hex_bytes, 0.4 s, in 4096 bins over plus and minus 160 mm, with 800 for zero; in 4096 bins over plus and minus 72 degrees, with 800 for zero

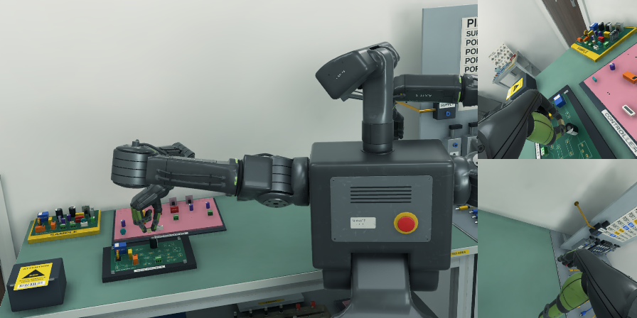R 374 506 1625, 0 100 0, 40 0 92, 96, tips 15 -12 123, 21 106 124, 4 106 125, -13 107 122, -28 104 102. L -295 660 1515, 0 100 0, 98 0 19, 1, tips 15 -34 124, 16 -58 126, 6 -44 72, -10 -40 64, -22 -39 58. Base. Camera 1559, -2 30 95, 100 7 0

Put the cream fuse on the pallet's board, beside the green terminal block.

7FA7F67FC8008008000008008008008008008008008008008008008008008008004DA886893800800800FFF800800800800800800800800800800800800800800800800800800
